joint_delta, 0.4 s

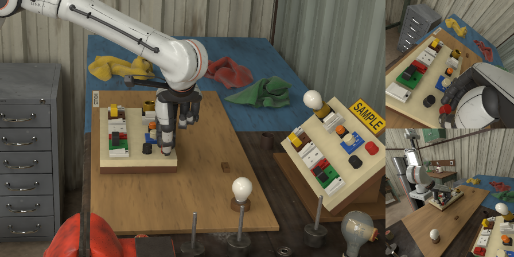R joints 38 32 78 3 103 -148, 575 -245 76, 0 0 -100, 33 95 0, 16, tips 22 44 177, 34 82 178, 9 80 178, -14 57 94, -30 55 85. Torso joints 329. Base. Camera 56 -1556 755, 37 83 -41, 92 -38 6

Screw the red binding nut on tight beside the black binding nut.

R500500500500500500484t503527491i498487495m499487494r500500496l500501496 B500500500
